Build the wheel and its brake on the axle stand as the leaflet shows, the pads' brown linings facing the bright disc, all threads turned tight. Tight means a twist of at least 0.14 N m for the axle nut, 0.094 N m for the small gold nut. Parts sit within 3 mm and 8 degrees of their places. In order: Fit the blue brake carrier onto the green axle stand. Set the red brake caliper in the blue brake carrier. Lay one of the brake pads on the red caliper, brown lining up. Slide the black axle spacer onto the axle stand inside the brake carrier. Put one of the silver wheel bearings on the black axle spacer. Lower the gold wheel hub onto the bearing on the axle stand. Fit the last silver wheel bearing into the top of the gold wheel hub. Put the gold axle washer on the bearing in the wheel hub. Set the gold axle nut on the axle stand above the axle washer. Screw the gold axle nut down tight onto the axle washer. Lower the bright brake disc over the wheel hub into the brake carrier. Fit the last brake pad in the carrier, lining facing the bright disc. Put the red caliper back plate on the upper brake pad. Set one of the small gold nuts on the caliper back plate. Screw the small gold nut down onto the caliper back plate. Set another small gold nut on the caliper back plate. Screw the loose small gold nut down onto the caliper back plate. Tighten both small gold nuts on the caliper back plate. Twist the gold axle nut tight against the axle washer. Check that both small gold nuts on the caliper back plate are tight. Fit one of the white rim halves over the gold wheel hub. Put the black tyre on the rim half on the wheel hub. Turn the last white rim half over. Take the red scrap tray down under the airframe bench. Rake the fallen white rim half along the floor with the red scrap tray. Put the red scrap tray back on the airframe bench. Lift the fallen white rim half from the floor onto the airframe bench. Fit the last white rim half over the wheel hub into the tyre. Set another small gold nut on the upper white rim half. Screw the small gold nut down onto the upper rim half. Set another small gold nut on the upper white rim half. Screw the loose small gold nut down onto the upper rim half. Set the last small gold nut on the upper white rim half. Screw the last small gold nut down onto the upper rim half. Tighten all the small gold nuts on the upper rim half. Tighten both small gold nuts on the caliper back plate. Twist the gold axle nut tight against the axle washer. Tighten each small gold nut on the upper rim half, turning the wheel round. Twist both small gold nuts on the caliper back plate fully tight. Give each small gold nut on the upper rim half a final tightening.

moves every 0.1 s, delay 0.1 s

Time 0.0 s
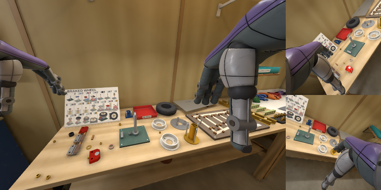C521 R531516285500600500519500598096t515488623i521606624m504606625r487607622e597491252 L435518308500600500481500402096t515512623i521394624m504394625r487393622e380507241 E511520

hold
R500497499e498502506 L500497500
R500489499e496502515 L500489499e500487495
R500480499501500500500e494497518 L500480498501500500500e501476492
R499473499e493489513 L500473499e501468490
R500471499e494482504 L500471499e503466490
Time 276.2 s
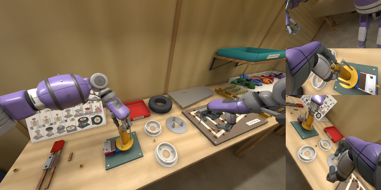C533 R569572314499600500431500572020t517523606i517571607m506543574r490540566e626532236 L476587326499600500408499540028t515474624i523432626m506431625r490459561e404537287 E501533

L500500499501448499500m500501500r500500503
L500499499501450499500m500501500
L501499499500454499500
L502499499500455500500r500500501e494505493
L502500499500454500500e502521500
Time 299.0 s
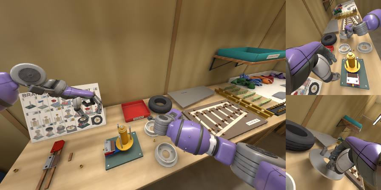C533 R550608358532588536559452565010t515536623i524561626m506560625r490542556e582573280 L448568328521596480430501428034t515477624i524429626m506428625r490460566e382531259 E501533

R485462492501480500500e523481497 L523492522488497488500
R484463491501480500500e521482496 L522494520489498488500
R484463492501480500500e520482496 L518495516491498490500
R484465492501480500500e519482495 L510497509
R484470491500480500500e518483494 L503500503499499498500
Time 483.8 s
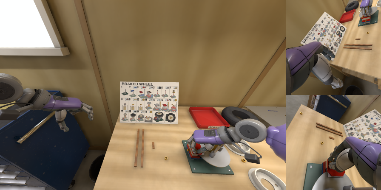C533 R565611310500600499416500554003t515539624i525555625m506560625r490542557e625539242 L436572319500600500427500432075t515498625i524408626m507408626r490460566e377539244 E501533

R501500503501534500500
R501500503501534499500
R501500503501535499500
R501500503501529499500
R502500504501516499500
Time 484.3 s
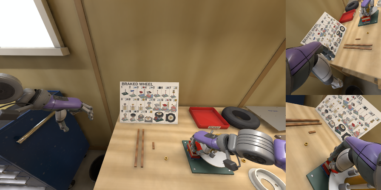C533 R564611309499600499462500593003t515539624i524554625m505559625r490543556e626539237 L436572319500600500427500432075t515498625i524408626m507408626r490460566e377539243 E501533

R502500504501505499500
hold
Rm501498499r500501500
Rt501508498i499497499m500499500
R502500503501498499500t500501500i500499500m500499500r500499500
R503500503501495499500t500499500i500501500m499501500r500499500
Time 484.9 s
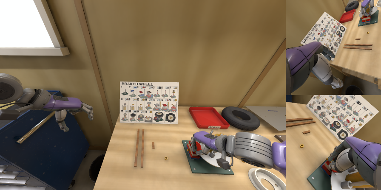C533 R564611310499600500470500595004t515537624i524554625m506559625r490543556e626540238 L436572319500600500427500432075t515498625i524408626m507408626r490460566e377539243 E501533

R503500502500492499500t500499500i500502500m500502500
R503501502500485498500t500499499i500502500m500503500
R502502501500475498500t500499499i500502500m500503500
R502502501500467499500t500497499i500504499m500503500
R502501501500464499500m500501500
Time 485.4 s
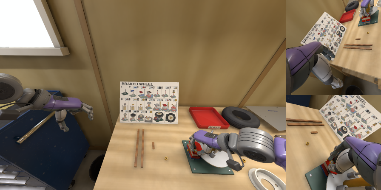C533 R565610310500600500445500583011t515534624i525558626m505562625r490542556e626539237 L436572319500600500427500432075t515498625i524408626m507408626r490460566e377539243 E501533

R501501501500463499500t500499500i499503499m500499500
R501500501500463500500
R500500501500460500500i499500500
R500500501500452500500
R499500500500446500500i500498500e485512539
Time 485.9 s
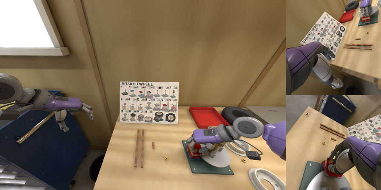C533 R565611310500600500404500530015t515532624i524562625m505561625r490542556e624541243 L436572319500600500427500432075t515498625i524408626m507408626r490460566e377539243 E501533

R499500500500443500500i500497500
R500500501500443500500
R500500501500442499500i500498500e473508545
R499500501500442499500i500498500
R500500501500442498500
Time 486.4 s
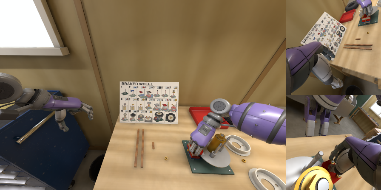C533 R565610310499600501425500434014t515532624i524561625m505561625r490542556e614546264 L436572319500600500427500432075t515498625i524408626m507408626r490460566e377539243 E501533

R500501501500443498500i500498500e473500532
R500501501500443499500
R499500501500450499500i501500500e481489522
R500500500500471499500i500501500m500499500
hold
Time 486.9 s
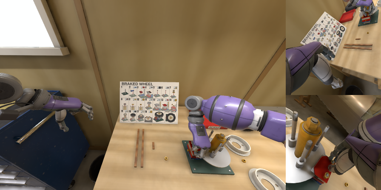C533 R565610311499600500510500400013t515532624i525559625m505561625r490542556e602546279 L436572319500600500427500432075t515498625i524408626m507408626r490460566e377539243 E501533

R501501500
hold
hold
R500500500500501500500t500502501i499496500m501501501r500498511
R500500500501503500500t500504501i499495500
R500500500501504500500t500504500i500494500m501501500r500499508
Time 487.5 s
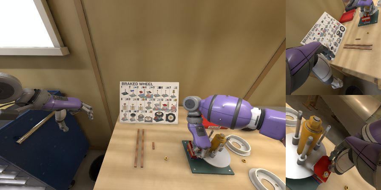C533 R565610311500600500512500401013t515533624i524559626m506561625r490541558e601544281 L436572319500600500427500432075t515498625i524408626m507408626r490460566e377539243 E501533

R500501500500505500500t500506500i500493500
R500501500500508500500t500506500
R500501500500514500500t500503499i499497499m500498500
R500501500500530500500t501508496i498496497m500495498r500500498e510500490
R500501500500546500500t502513494i498494496m499493497r500500497
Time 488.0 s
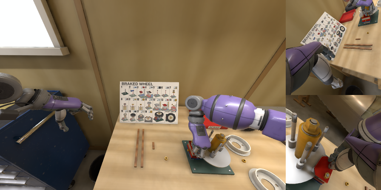C533 R565610311500600501498501400006t515537625i524553626m507562625r490540566e602545279 L436572319500600500427500432075t515498625i524408626m507408626r490460566e377539243 E501533

R500501500500555501500t502513495i498494497m499493497r500500497
R500500500500556501500t500506498i499497499m500495498r500500497e527498468
R499500500501556501500t500507498m500494498r500500497
R499500501501557500500t500509497i499497499m500493498r500500497
R499500501501557501500t500511496i499496498r500500497
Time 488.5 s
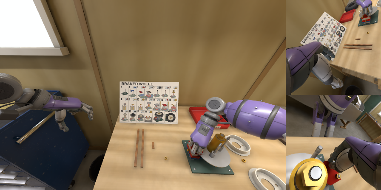C533 R565610310501600500420501440002t516539623i523551625m506562625r490540561e614544266 L436572319500600500427500432075t515498625i524408626m507408626r490460566e377539243 E501533

R499500502501556501500m499492497r500501497e522489457
R500500502501554501500
R500500503501552500500i499497499r500501498
R500500503501545500500
R501500504501540500500
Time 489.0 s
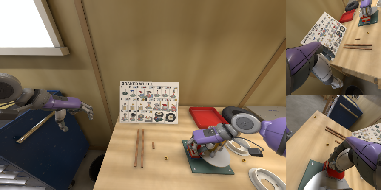C533 R565610309500600499406501533001t515540623i524551624m506561625r490541557e624539245 L436571319500600500427500432075t515498625i524408626m507408626r490460566e377538244 E501533

R501500504501537500500t500510496r500501499
R501500504501535500500
R502500504501534499500i499499500m500492497r499501499
R502500504501535499500t500511496i501504502m500491496
R502500504502529499500
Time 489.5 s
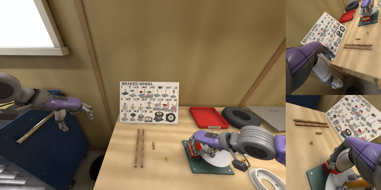C533 R564610309499600499446501584000t514539623i522546623m506561625r490543556e626538237 L436571318500600500427500432075t515498625i524408626m507408626r490460566e377538243 E501533

R503500505502516499500
Ri501506502
R504500504500501499500
Rt502511496i501508503m500490496
hold
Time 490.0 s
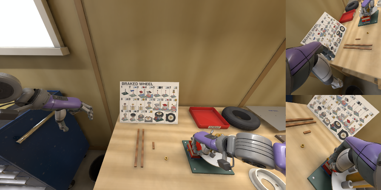C533 R564610309499600500470500595000t513539623i522546622m506562625r489543555e626539238 L436571318500600500427500432075t515498625i524408626m507408626r490460566e377538243 E501533

Rt501506498i501504502m500494498
R504500505t500501500i501500500m500499500
Rt500499500i500501500m500501500
Rt500499500i500503500m500502500
Rt500499500i501504501m500503500
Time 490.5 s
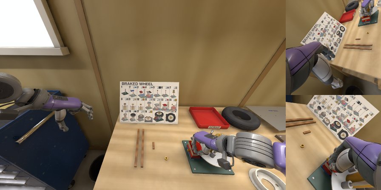C533 R564610309499600499470500595001t513537624i522545622m506562625r489543555e626539238 L436571318500600500427500432075t515498625i524408626m507408626r490460566e377538243 E501533

Rt500498499i501505501m500503500
Rt501494500i501515503m500506500r500499503
Rt502494500i502520503r501498506
Rt502495501i502524505r501497507
R505501504i501525505m500499500r500499506
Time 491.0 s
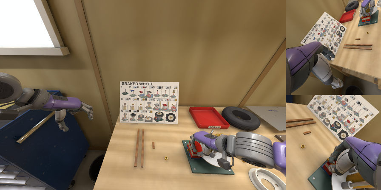C533 R564610310499600500470500595017t514531624i523556622m506569625r490541560e626539238 L436571319500600500427500432075t515498625i524408626m507408626r490460566e377539244 E501533

Ri500509502m500498501r500500504
Ri500497500m500498501r500500503
R501501500500500499500i500493500
R501501500i500494500r500500501
Rm499500500
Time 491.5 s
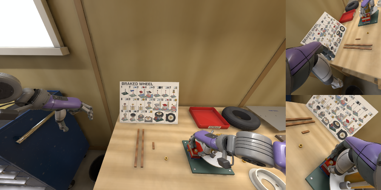C533 R565610310500600500470500595022t515529624i524566626m507566625r490540566e626539238 L436572318500600500427500432075t515498625i524408626m507408626r490460566e377538243 E501533

R500499500
R500493500m499501500
R500488500
R500487500m501500500
R500489500m501498500
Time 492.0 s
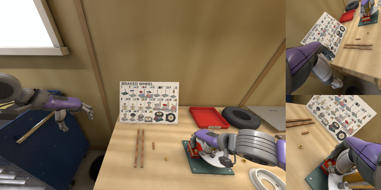C533 R565607310500600500470500595021t515529624i524564626m506566625r490540566e626538237 L436571318500600500427500432075t515498625i524408626m507408626r490460566e377538243 E501533

hold
hold
R500500500
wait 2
Re500506497
hold
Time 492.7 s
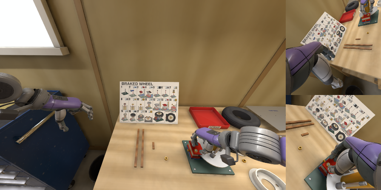C533 R565604310500600500470500595020t515529624i524564626m507564625r490540566e626537237 L436571318500600500427500432075t515498625i524408626m507408626r490460566e377538243 E501533

Re500507497
hold
Re499509497
hold
Re499510496
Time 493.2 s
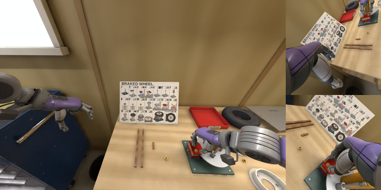C533 R565605310500600500470500595020t515529624i524564626m507564625r490540566e626541235 L436572319500600500427500432075t515498625i524408626m507408626r490460566e377539243 E501533

Re499512495
Re498514495
Re498515495
R500500501e497518495
Re495521495
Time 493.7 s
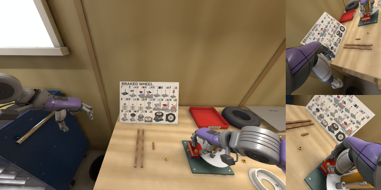C533 R565605310500600500470500595020t515529624i524564626m507564625r490540566e625547233 L436572318500600500427500432075t515498625i524408626m507408626r490460566e377538243 E501533

Re494524493
Re491529492
Re488535491
Re484538491
Re484533493
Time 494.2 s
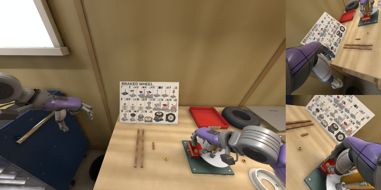C533 R565605310500600500470500595020t515529624i524564626m507564625r490540566e621561229 L436572318500600500427500432075t515498625i524408626m507408626r490460566e377538243 E501533

R500500500
hold
hold
hold
R500500499499508500500
R500500498498515499500
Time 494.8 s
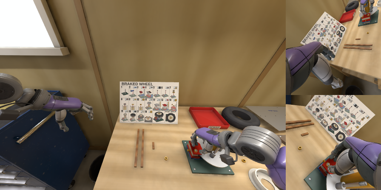C533 R565605310500600500470500595020t515529624i524564626m507564625r490540566e617569228 L436572319500600500427500432075t515498625i524408626m507408626r490460566e377539243 E501533

R499504498498517499500
R499507499498515500500
R500506499498509500500
hold
hold
